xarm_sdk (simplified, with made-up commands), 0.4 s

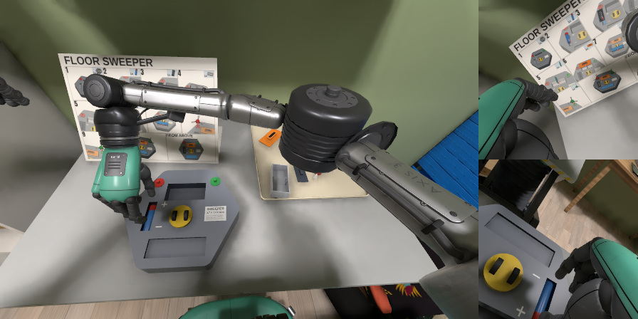R 370 156 94, 0 -1 -100, -100 10 0, 28, tips 15 17 124, 15 77 126, 6 43 74, -10 40 66, -21 39 59. L 420 316 284, 0 0 -100, -100 -1 0, 96, tips 15 12 123, 21 -106 124, 4 -106 125, -13 -107 122, -28 -104 102. Base. Head -7 37. Camera 171 -9 448, 65 -10 -75, -12 -99 2
right.set_servo_cartesian([370.4, 155.6, 93.6, -179.7, -0.3, -95.5])
right.set_gripper_position(248)
right.move_thumb(14.7, 17.0, 124.3)
right.move_index(15.1, 76.7, 125.5)
right.move_middle(6.3, 43.4, 74.1)
right.move_ring(-9.8, 40.0, 65.9)
right.move_little(-21.2, 38.9, 59.4)
left.set_servo_cartesian([420.4, 315.9, 284.5, 180.0, -0.1, -89.5])
left.set_gripper_position(850)
left.move_thumb(15.1, 12.0, 123.1)
left.move_index(21.1, -105.7, 124.2)
left.move_middle(4.0, -106.2, 125.3)
left.move_ring(-12.5, -106.9, 121.5)
left.move_little(-28.1, -104.4, 102.2)
base.move(0.0, 0.0, 0.0)
head.move(-6.9, 37.4)

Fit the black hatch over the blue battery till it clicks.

right.set_servo_cartesian([389.5, 79.0, 111.4, -179.9, -0.3, -121.3])
right.set_gripper_position(265)
right.move_thumb(14.8, 15.9, 124.4)
right.move_index(15.0, 77.4, 125.5)
right.move_middle(5.8, 43.4, 74.0)
right.move_ring(-10.0, 40.2, 65.7)
right.move_little(-20.9, 38.9, 59.6)
left.set_servo_cartesian([420.2, 315.1, 284.6, 180.0, -0.1, -89.5])
base.move(-0.1, -0.2, 0.0)
